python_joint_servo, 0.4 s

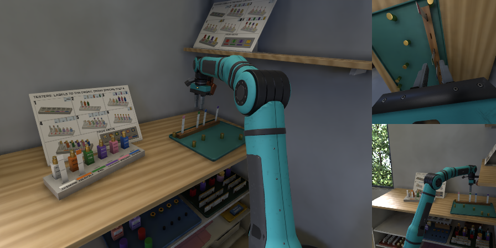R joints 8 21 72 0 87 58, 864 -112 163, -1 0 -100, 91 41 0, 28. Camera -93 339 488, 86 -34 -38, -35 -94 5
arm.servo_j([0.139, 0.372, 1.255, 0.003, 1.517, 1.009])
arm.gripper.move(0.028)

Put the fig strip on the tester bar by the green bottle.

arm.servo_j([0.138, 0.373, 1.263, 0.000, 1.504, 1.010])
